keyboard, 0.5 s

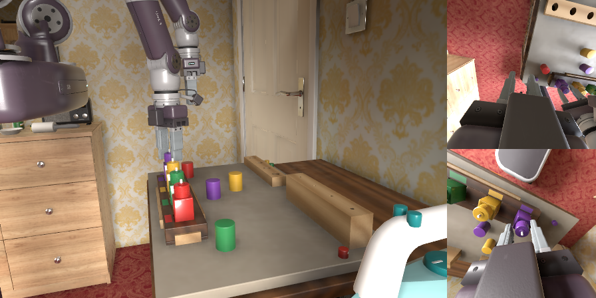R -140 181 763, -1 100 -2, -77 0 64, 38. L -100 64 984, 1 100 1, 24 0 -97, 27. Base. Camera 291, -1 22 98, 100 4 0

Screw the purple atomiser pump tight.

R> q2 x38
